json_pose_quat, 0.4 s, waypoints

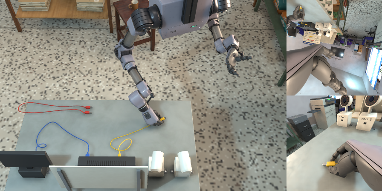R 322 -206 14, -7 61 -79, 99 -7 -15, 5, tips 16 32 124, 22 60 126, 5 43 74, -11 40 66, -27 37 60. L 336 251 335, 86 10 50, -36 82 45, 96, tips 15 12 123, 26 -105 124, 5 -106 125, -16 -106 122, -40 -102 103. Base. Camera 1196 -655 1605, -55 21 -81, 35 94 1
{"right": {"position": [0.322, -0.206, 0.014], "rotation": [0.267, -0.708, -0.627, -0.184], "gripper": 0.005, "thumb": [0.016, 0.032, 0.124], "index": [0.022, 0.060, 0.126], "middle": [0.005, 0.043, 0.074], "ring": [-0.011, 0.040, 0.066], "little": [-0.027, 0.037, 0.060]}, "left": {"position": [0.336, 0.251, 0.335], "rotation": [0.817, 0.108, 0.490, 0.284], "gripper": 0.096, "thumb": [0.015, 0.012, 0.123], "index": [0.026, -0.105, 0.124], "middle": [0.005, -0.106, 0.125], "ring": [-0.016, -0.106, 0.122], "little": [-0.040, -0.102, 0.103]}, "base": [0.000, 0.000, 0.000]}

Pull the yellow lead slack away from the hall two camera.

{"right": {"position": [0.322, -0.206, 0.017], "gripper": 0.000, "thumb": [0.016, 0.047, 0.120], "index": [0.020, 0.045, 0.120], "middle": [0.005, 0.043, 0.072], "ring": [-0.011, 0.040, 0.064], "little": [-0.027, 0.037, 0.058]}}
